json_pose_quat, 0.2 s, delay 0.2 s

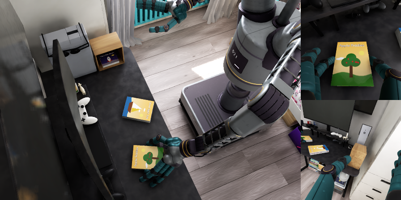R 521 -384 229, 96 22 -16, 26 -93 27, 148, tips 0 -13 239, 37 164 206, 0 164 206, -37 164 206. L 822 295 32, 68 -28 -68, -43 -90 -7, 123, tips 0 81 232, 37 -125 232, 0 -71 235, -37 -136 227. Camera 1003 683 1602, -18 -41 -90, -92 39 2
{"right": {"position": [0.521, -0.384, 0.229], "rotation": [0.017, 0.738, 0.188, 0.647], "gripper": 0.148, "thumb": [0.000, -0.013, 0.239], "index": [0.037, 0.164, 0.206], "middle": [0.000, 0.164, 0.206], "ring": [-0.037, 0.164, 0.206]}, "left": {"position": [0.822, 0.295, 0.032], "rotation": [0.059, 0.890, -0.217, 0.397], "gripper": 0.123, "thumb": [0.000, 0.081, 0.232], "index": [0.037, -0.125, 0.232], "middle": [0.000, -0.071, 0.235], "ring": [-0.037, -0.136, 0.227]}}

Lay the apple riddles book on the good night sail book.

{"right": {"rotation": [0.017, 0.738, 0.189, 0.648], "gripper": 0.120, "thumb": [0.000, 0.017, 0.223]}, "left": {"position": [0.821, 0.291, 0.051], "rotation": [0.076, 0.890, -0.212, 0.397], "gripper": 0.109, "thumb": [0.000, 0.058, 0.231], "middle": [0.000, -0.037, 0.230], "ring": [-0.037, -0.126, 0.231]}}
